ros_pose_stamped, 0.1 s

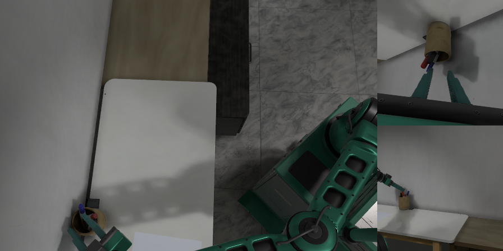R 611 760 156, 81 14 -57, -11 99 9, 39. Camera 397 538 1112, 23 -19 -96, -67 -74 -1
pose: {position: {x: 0.6114, y: 0.7596, z: 0.1558}, orientation: {x: -0.029, y: 0.885, z: 0.067, w: 0.460}}
gripper: {position: 0.0387}

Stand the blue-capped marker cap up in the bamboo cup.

pose: {position: {x: 0.5813, y: 0.7546, z: 0.2008}, orientation: {x: -0.029, y: 0.885, z: 0.067, w: 0.460}}
